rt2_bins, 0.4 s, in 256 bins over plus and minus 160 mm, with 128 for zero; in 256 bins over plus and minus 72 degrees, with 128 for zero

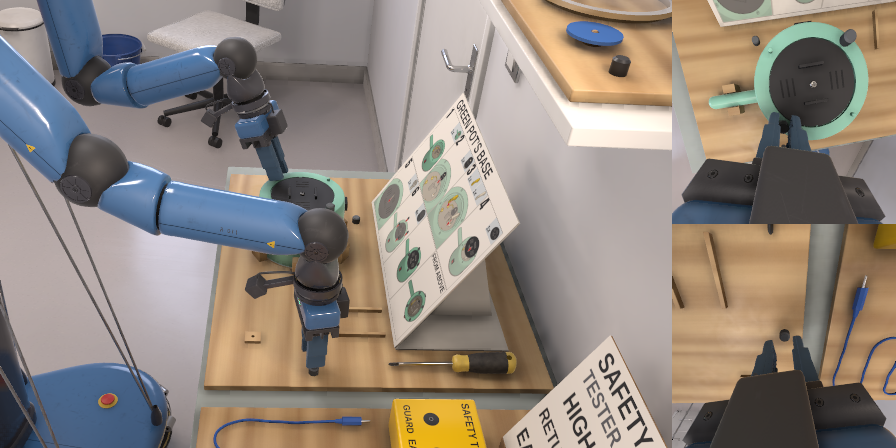R 632 -219 58, 1 0 -100, 35 -94 0, 24. L 502 143 144, 36 -6 -93, -16 -99 0, 15. Base. Camera 710 -993 870, -6 81 -59, 99 13 7

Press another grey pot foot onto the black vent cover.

0 128 128 128 128 128 128 189 126 128 137 128 128 128 255 128 128 128
